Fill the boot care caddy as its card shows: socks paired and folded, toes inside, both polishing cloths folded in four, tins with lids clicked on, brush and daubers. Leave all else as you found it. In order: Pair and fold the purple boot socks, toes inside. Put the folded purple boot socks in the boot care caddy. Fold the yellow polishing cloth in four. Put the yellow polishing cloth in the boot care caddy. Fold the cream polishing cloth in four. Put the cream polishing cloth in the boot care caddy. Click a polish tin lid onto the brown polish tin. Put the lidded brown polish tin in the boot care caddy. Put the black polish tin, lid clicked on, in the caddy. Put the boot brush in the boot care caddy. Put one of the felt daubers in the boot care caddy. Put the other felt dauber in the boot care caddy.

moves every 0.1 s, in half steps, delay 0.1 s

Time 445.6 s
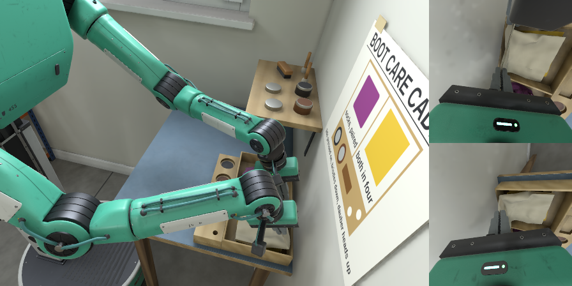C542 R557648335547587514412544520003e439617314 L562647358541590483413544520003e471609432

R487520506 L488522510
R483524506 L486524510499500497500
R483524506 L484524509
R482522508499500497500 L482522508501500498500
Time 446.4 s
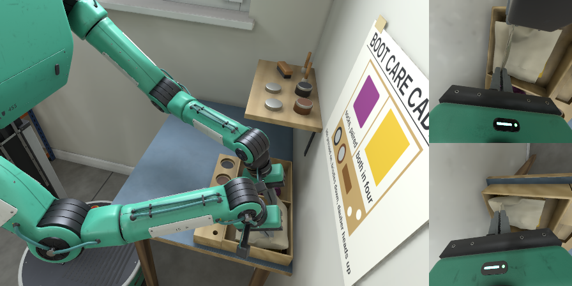C542 R551658339549586514414547519003e431624315 L556658362544588483414547520003e466617437

R474518507501500498500 L476518508499500497500
R476516506500500496500 L478518509500500496500
R476518508 L478518509
R474516507499502497500 L475516510
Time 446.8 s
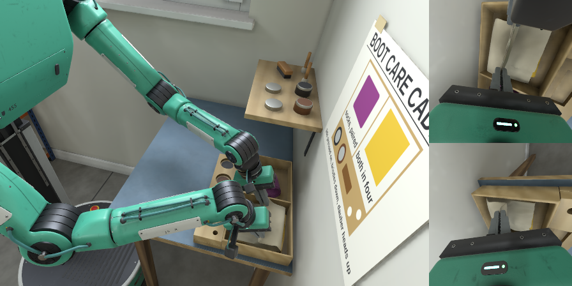C542 R546662340551585514415549519003e426628315 L551663363546587482415549519003e461622441

R474516507 L475518510501500498500
R474516507499500497500 L476516508500500496500
R474516505500500496500 L476516508500498496500
R473516505500500496500e474518505 L474516507500498496500
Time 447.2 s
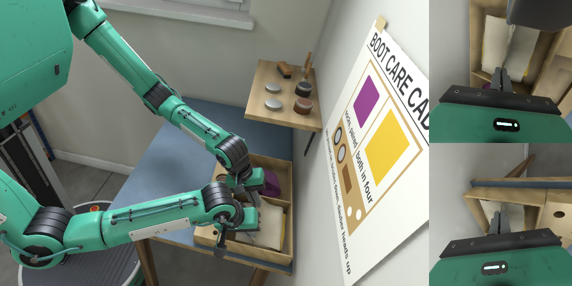C542 R540667342553584513416550519003e420632315 L546667365548586482416551519003e457625445

R474512505 L474514507
R477510504499500497500 L478510507501500498500
R484506503 L483506504501500498500
R491502501 L490504503501500498500
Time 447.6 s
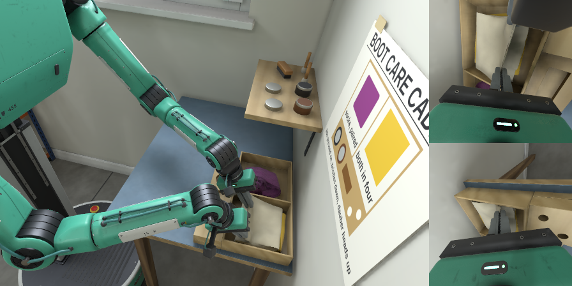C542 R536670343555583512417552519003e414636315 L541670366550585482417552518003e453629448

R496498499
hold
hold
R498498499500500500511 L499498502500500500511
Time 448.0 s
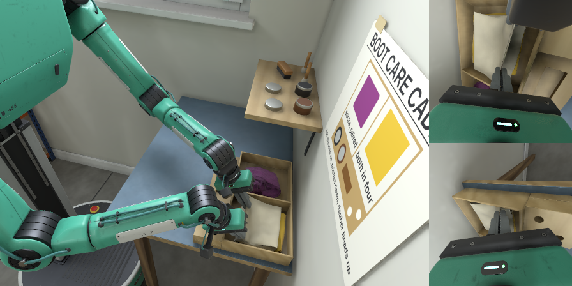C542 R534671343555582512417553519003e413636315 L539671366550585482417553518003e452630449

R498500499 L499500502
R496498500 L497496503
R491492501 L492492504
R485482501 L487482506
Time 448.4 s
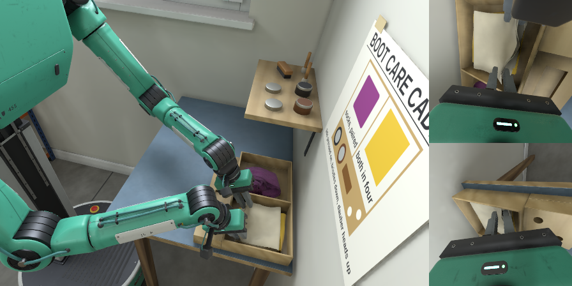C542 R534671343555582512417553519014e413637315 L539671367550585481417553518014e452630449

R482474502500500500506 L483474506500500500506
R480466501 L481466506
R478460501500500500504 L480460508500500500504
R480448501 L480448508
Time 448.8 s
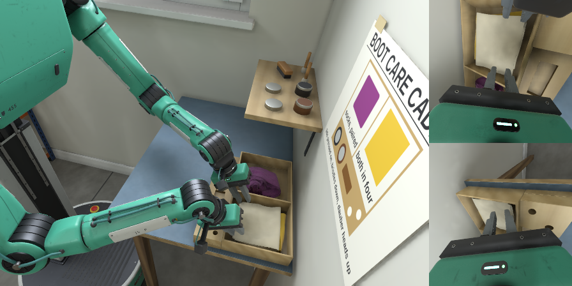C542 R530665343555582512417553518024e410637314 L536665368550584481417553518024e452630452

R482436502 L483436506
R485430501 L485430505
R490434498e513494500 L490436505
R494460498 L495462502
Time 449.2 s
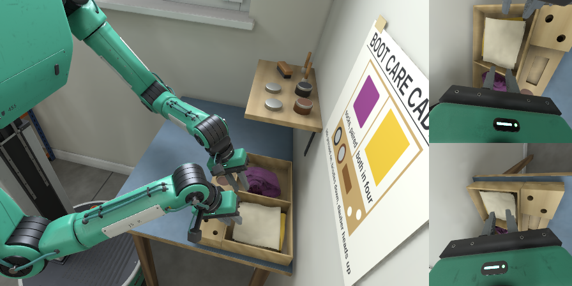C542 R526651343555582512417553518024e410637312 L532651370550584481417553518024e453629454

R497488501500500500500 L497486501
hold
R497498501
R496496500 L496496500500500500540
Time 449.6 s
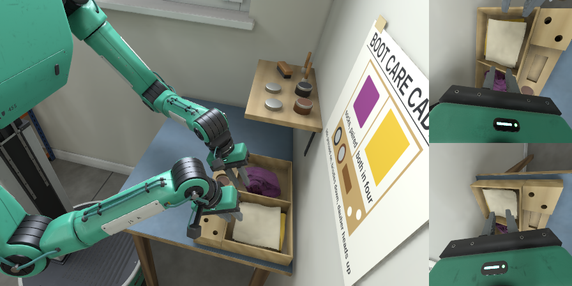C542 R526648343555582512417553518024e411637312 L532648370550585482417553518024e454628454

R489490496 L486482503498496499540
R481484493 L472466507496490499540
R472476490501502498500 L460450509494486498522e484512496
R467472486 L456442509493484497500
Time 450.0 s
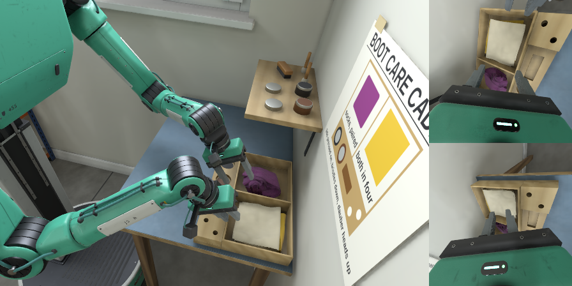C542 R523646342556582512417553519024e410637311 L528643371552584482417554513079e453629455

R466472483501502498500 L461438507493484497500
R466474483 L472438507493484497500
R465478485502502501500 L483440504489482500500
R466480483503502499500 L493440502484480503500
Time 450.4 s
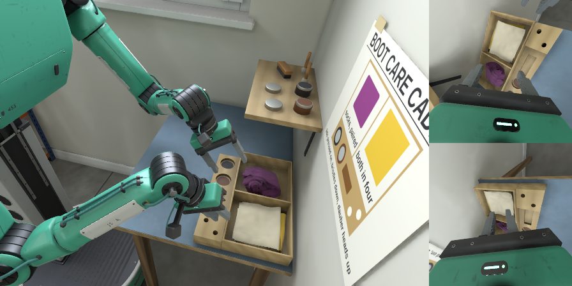C542 R516640338557581512418554520024e405639308 L521630373555582483417556499080e451631453

R464482482501502498500 L497436503481480506500
R464482482 L498434506480480508500
R464486482501504498500 L499434508480480508500
R465488480503506497500 L501438509480480508500
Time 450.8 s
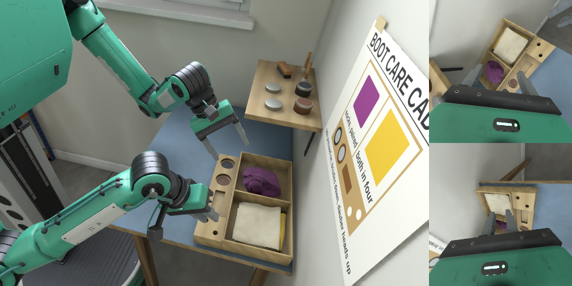C542 R509637335558581512419555522024e400640305 L521617374555581480416551481080e452630447

R465488480505506498500 L502440511480480508500
R463488480505506498500 L502444511479480509500
R463490480503508497500e465508498 L501452513478478509500
R462490477503508497500e464508499 L501458515478478507500
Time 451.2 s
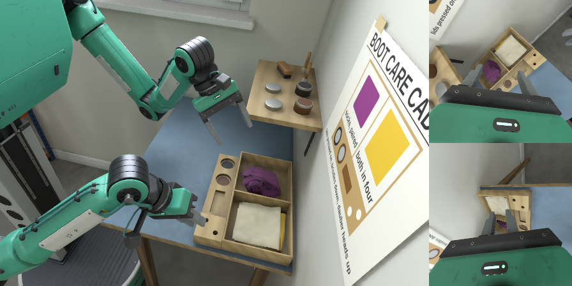C542 R500634330560579512422556528024e392642302 L521603376552582475418539458080e454628441

R462492477503506497500 L503464520483478506500
R463494478503506497500 L507468522486476508500
R470496483503506499500 L510472525486474508500
R479496488503504499500 L513474528486474510500
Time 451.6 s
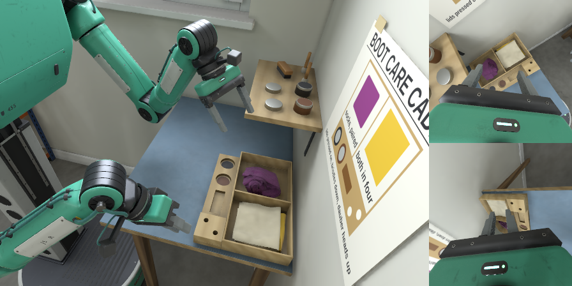C542 R493633324562577511425556533024e384643301 L523596380552581473426528439080e455626435

L517476534486476510500e506490479
L520476537485476507500e506490483
L520480537485474507500e513490500
R497498501 L521484540486474508500e526486529
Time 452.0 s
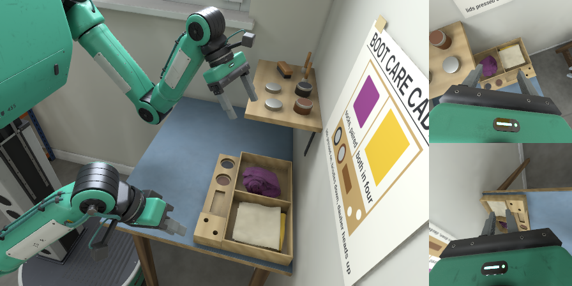C542 R491633323563577511425556535024e381643300 L527591388552581473438515423080e456624431

L524486543486474508500e528486540
L526488546486474508500e522486534
L527494548491476507500e519488535
L530498552495478507500e520486539
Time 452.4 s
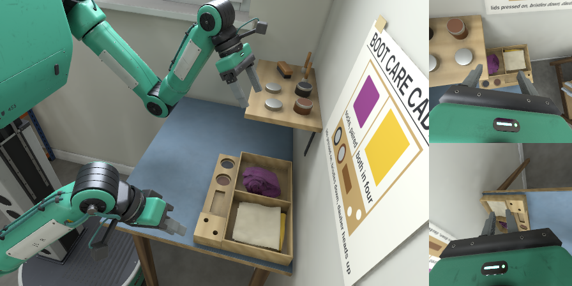C542 R491633323563577510425556535024e381643300 L533589397552582475454503411080e461621438

L534502557498478506500e519486535
L537504561500480504500
L531504550502484505500
L522502534501490503500
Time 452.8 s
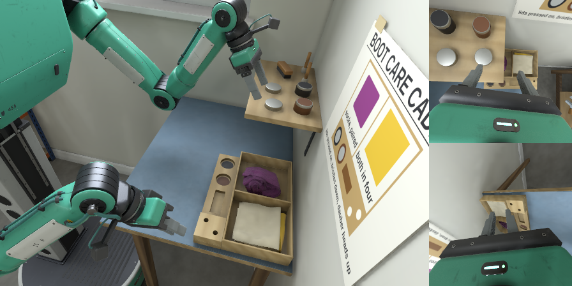C542 R491633323563577510425556535024e381644300 L541590410551584483468500405080e465619446

L508500518502494501500
L500498506
hold
hold
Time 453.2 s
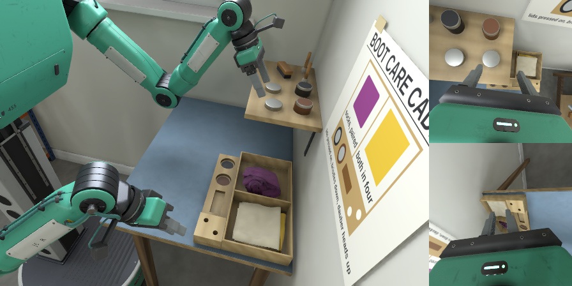C542 R491633323563577510425556535024e381644300 L543590413551585485472500404080e466618447

L506502507500498500500
L514506514
L519510518500496500500
L521514518499494502500
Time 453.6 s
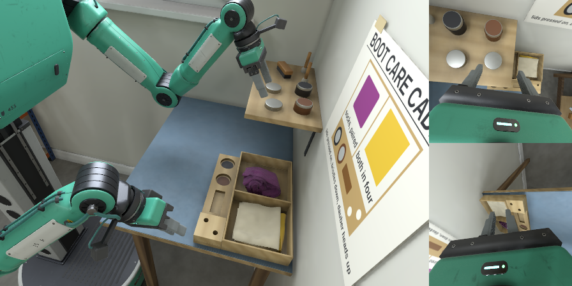C542 R491633323563577510425556535024e381644300 L545591414551585486473500404080e466617448

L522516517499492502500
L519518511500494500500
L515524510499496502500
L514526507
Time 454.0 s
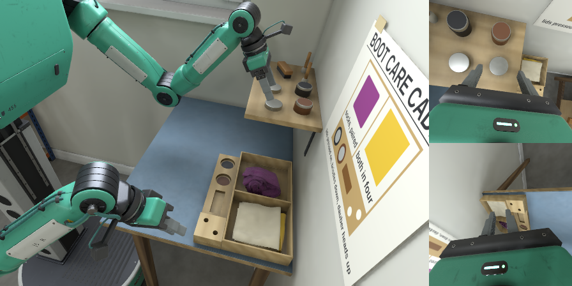C542 R491633323563577510425556535024e381644300 L550596418550586488478500403080e466617449

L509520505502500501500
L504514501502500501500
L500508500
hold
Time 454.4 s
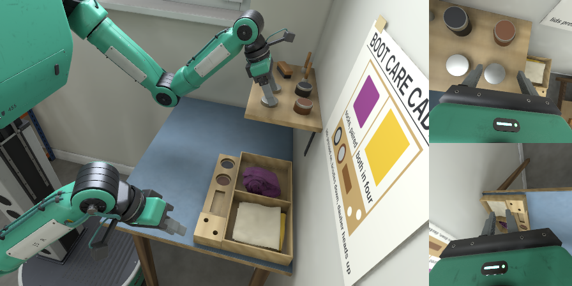C542 R491633323563577510425556535024e381644300 L553600418549586489478500402080e465618450

hold
hold
L497498509500500500497
L493498519500500500495
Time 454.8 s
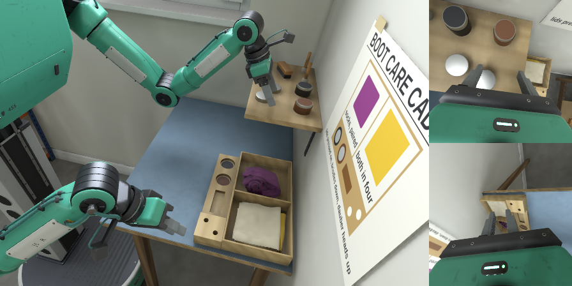C542 R491633323563577510425556535024e381644300 L553600419549586489478500402078e465619450

L491498524
L490498528500500500497
L487498529
L488500527500500500497
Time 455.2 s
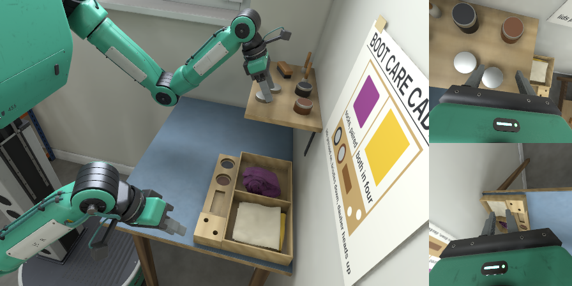C542 R491633323563577510425556535024e381644300 L551600423549586489478500402072e464620453

L490504520
L493506512
L495504507
hold
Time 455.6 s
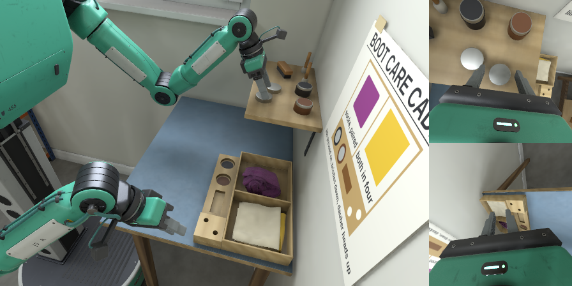C542 R491633323563577510425556535024e381644300 L550602428549587489478500402069e462621456

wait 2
L498500499
L498504499
L496508499
L496510500
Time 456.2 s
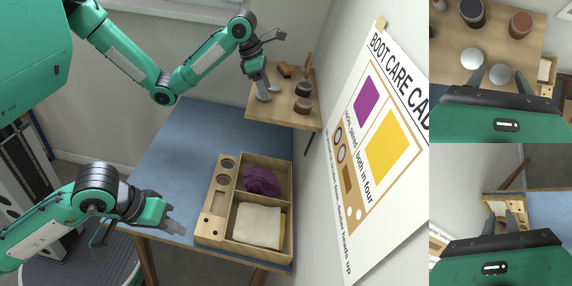C542 R491633323563577510425556535024e381644300 L550603428549587489478500402069e462622456

L496510500
L497508501
L498508499
L498506499
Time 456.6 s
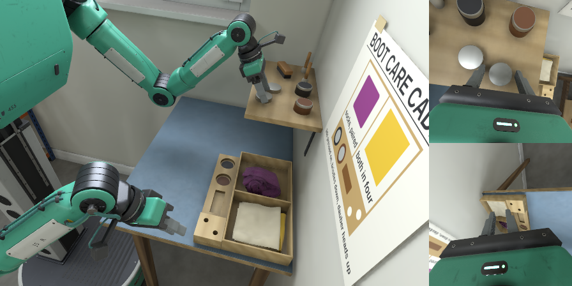C542 R491633323563577510425556535024e381644300 L549605428549587489478500402069e461623457

hold
hold
L496498500500500500460
L496498500500500500460
L497498501500500500460
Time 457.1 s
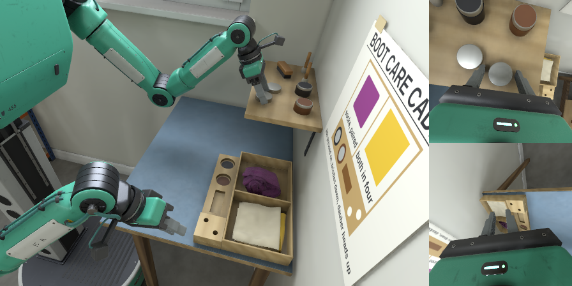C542 R491633323563577510425556535024e381644300 L549606428549587489478500402059e460623457

L498498499500500500460
L498498499500500500490
L498498499500500500490
L497498501498500499490
hold
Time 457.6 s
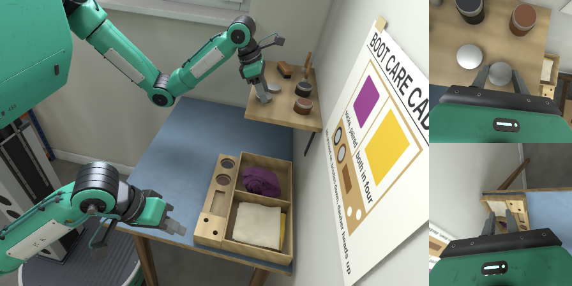C542 R491633323563577510425556535024e381644300 L549606428549587489478500402054e460623457

hold
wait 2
L500484500
L501470496
L509464493
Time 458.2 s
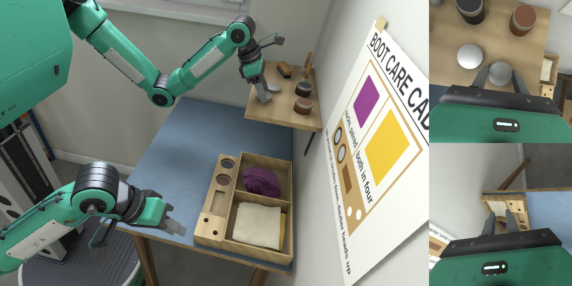C542 R491633323563577510425556535024e381644300 L549605428549586488478499402054e460623457

L517466489
L528468483
L537474480
L540482479501500498500
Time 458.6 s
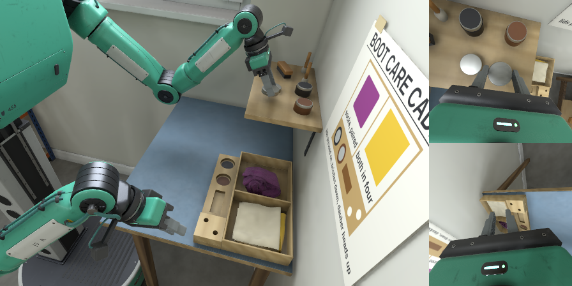C542 R491633323563577510425556535024e381644300 L554598426549587488478499402054e467617454

L540488479
L538490478
L540492479
L540494479
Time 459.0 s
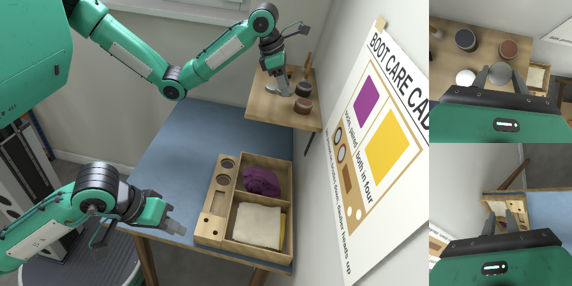C542 R491633323563577510425556535024e381644300 L563595421549587489478500402054e472611450

L540496479
L541500481
L539506482
L528506487
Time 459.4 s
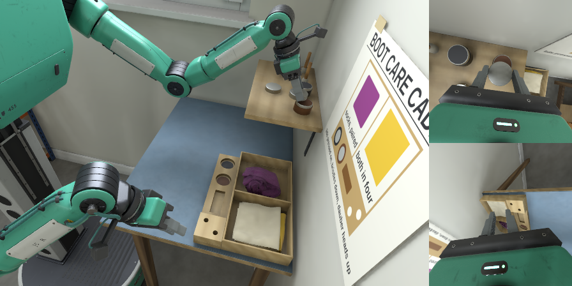C542 R491633323563577510425556535024e381644300 L573595416549586489478500402054e477605446

L518504492
L508502496
hold
hold
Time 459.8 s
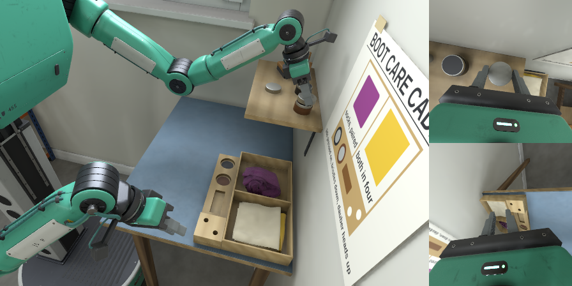C542 R491633323563577510425556535024e381644300 L578596414549586489478500402054e478602445

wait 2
L497500501
L497504501
L497506501
L497506501
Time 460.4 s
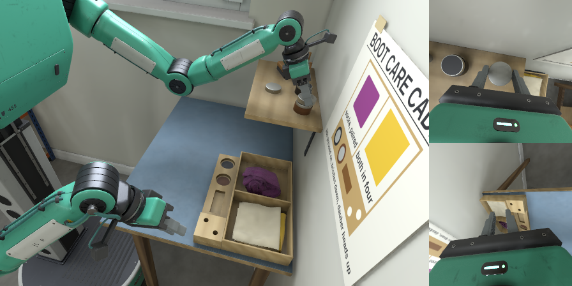C542 R491633323563577510425556535024e381644300 L578597414549586489478500402054e478602445

L497504501
L497506501
L497508501
L497508501
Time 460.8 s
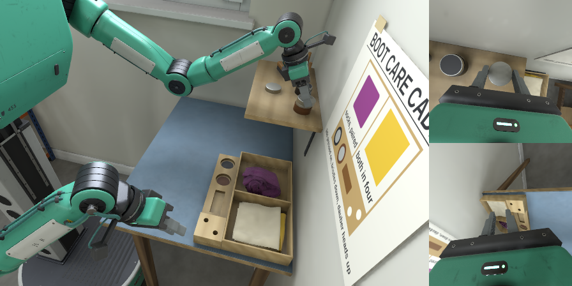C542 R491633323563577510425556535024e381644300 L578598414549586489478500402054e478603445

L497508501
L497510501
hold
hold
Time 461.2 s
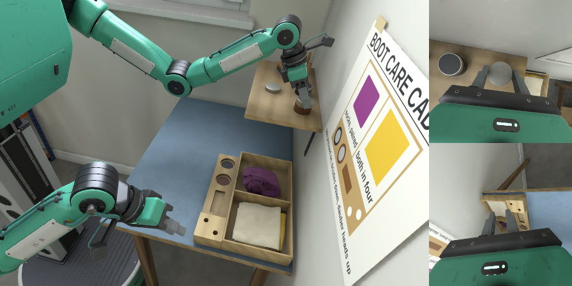C542 R491633323563577510425556535024e381644300 L578599414550586489478500402054e477604445

hold
L500508500
L499514502
L499518502
R500500500 L499522502
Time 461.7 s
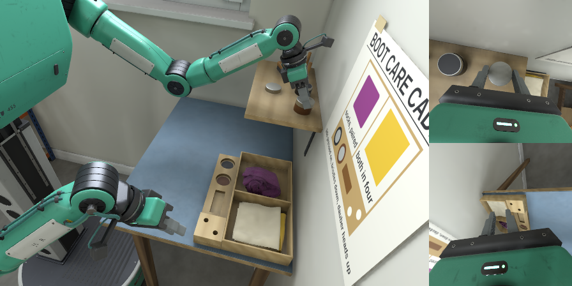C542 R491633323563577510425556535024e381643300 L578600414550586489478500402054e477604445

L500524500
L500526500
L500526500
L500526500500500504500
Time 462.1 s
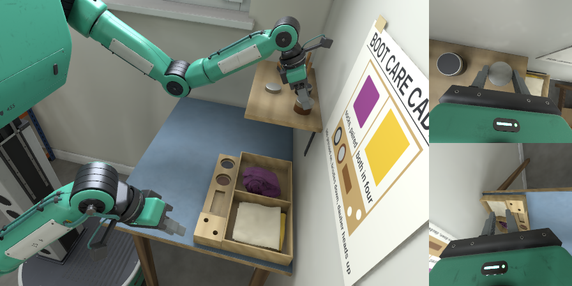C542 R491633323563577510425557535024e381643300 L578600414551585489478500402054e477605445

L500526500
L500526500
L500526500
L500526500
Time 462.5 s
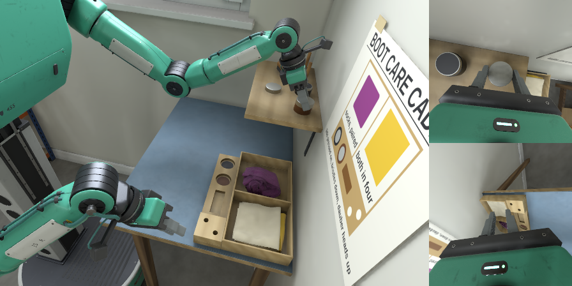C542 R491633323563577510425556535024e381643300 L578601414551586489478500402054e476605445

hold
hold
L499522502
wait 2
L496506500
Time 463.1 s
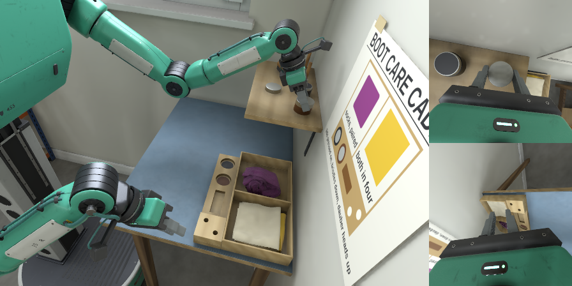C542 R491633323563577510425556535024e381643300 L578602414551586489478500402054e476605446

L486492497
L462480492500500500500
L437472487500500496500
L426478485498500493500
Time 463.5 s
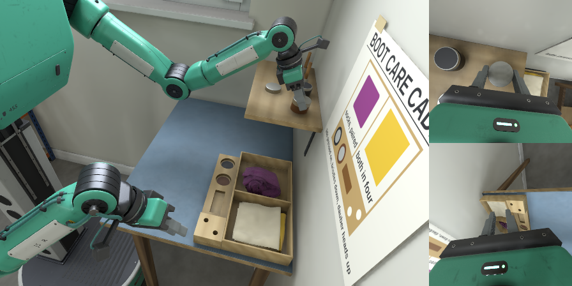C542 R491633323563577510425556535024e381644300 L575601413550586489478500402054e475607445

L427490484
L430498482499500497500
L432502481500500496500
L430502482500500496500
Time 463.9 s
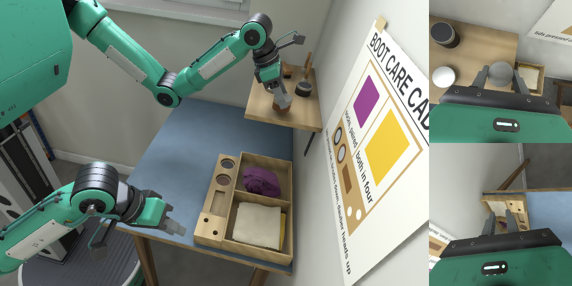C542 R491633323563577510425556535024e381644300 L559598410553584488478500402054e468615445

L428500482499500497500
L429502480499500497500
L428506475
L428510471
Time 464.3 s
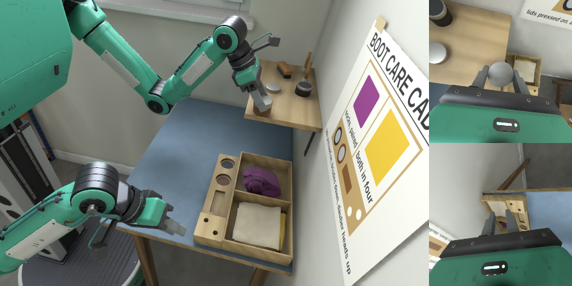C542 R491633323563577510425556535024e381644300 L542599405556582487478500402054e460623444

L426516470
L429524473
L436528476
L454536487
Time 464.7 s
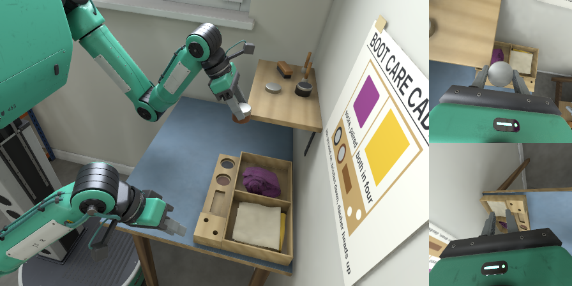C542 R491633323563577511425556535024e381643300 L526603398556582488478500402054e452630442

L471540498501500503500
L482552504500500504500
L485564505500502504500
L486574508502502505500
